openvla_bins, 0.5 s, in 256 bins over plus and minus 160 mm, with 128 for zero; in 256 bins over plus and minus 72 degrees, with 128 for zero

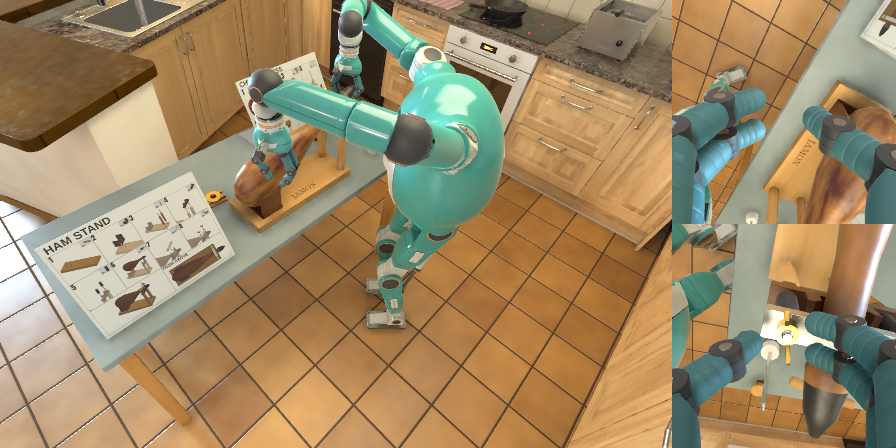R 34 -430 1271, -4 66 75, -87 -39 29, 27, tips 0 -23 145, 12 22 147, -12 22 146. L -145 -117 922, -3 66 75, -94 -26 20, 24, tips 0 21 146, 12 -20 146, -12 -20 146. Base. Camera 1788, 5 -66 -75

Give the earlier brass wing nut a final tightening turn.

128 132 132 128 128 128 44 128 132 128 128 124 128 128 124 128 128 128 128 128 128 128 48 128 128 128 128 128 128 128 128 128 128 128 128
